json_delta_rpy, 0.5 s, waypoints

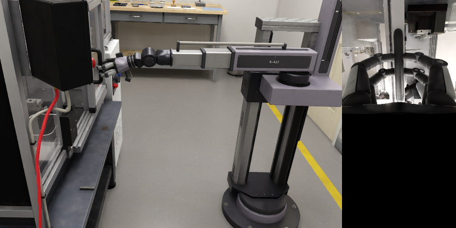R 102 -944 331, 0 -96 -28, 100 0 0, 14, tips 18 -15 129, 18 15 129, -18 14 129, -18 -14 129. Camera 1475 -646 805, -89 3 -45, 2 100 4

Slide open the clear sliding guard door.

{"arm": {"position": {"x": -0.9, "y": 9.5, "z": -3.6}, "rotation": {"roll": 0.0, "pitch": -0.3, "yaw": -0.1}, "grip": 0.15, "thumb": {"thumb_x": 0.0, "thumb_y": -3.2, "thumb_z": 0.0}, "index": {"index_x": 0.0, "index_y": 3.2, "index_z": 0.3}, "middle": {"middle_x": 0.0, "middle_y": 2.8, "middle_z": 0.2}, "ring": {"ring_x": 0.0, "ring_y": -3.2, "ring_z": 0.4}}}
